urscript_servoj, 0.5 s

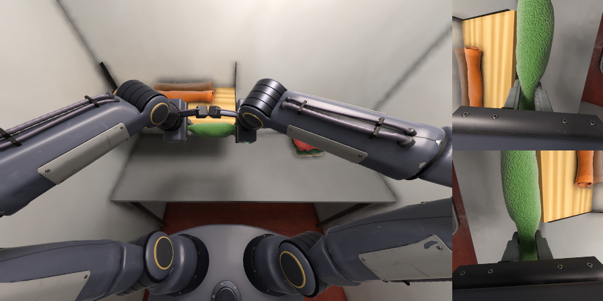R joints -16 5 30 107 -40 57 -34, 410 -41 1245, 55 14 -82, 83 0 56, 24. L joints 15 -8 43 111 -24 51 -59, 411 118 1246, 55 -14 -82, -83 1 -56, 21. Torso joints 591. Base. Head 0 52. Camera 47 -2 1598, 61 0 -79, 0 -100 0
servoj([-0.2868, 0.0866, 0.5222, 1.8646, -0.6952, 0.9974, -0.5879]) # right
rq_move(199) # right
servoj([0.2669, -0.1367, 0.7535, 1.9377, -0.4109, 0.8838, -1.0286]) # left
rq_move(206) # left
set_torso([0.591])
set_base([0.000, 0.000, 0.0000])
set_head([-0.0006, 0.9082])

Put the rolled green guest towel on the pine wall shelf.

servoj([-0.2864, 0.0843, 0.5220, 1.8662, -0.6955, 0.9963, -0.5879]) # right
rq_move(212) # right
servoj([0.2665, -0.1380, 0.7546, 1.9388, -0.4125, 0.8824, -1.0267]) # left
rq_move(210) # left
set_base([0.005, 0.127, 0.0013])
set_head([0.0023, 0.9064])
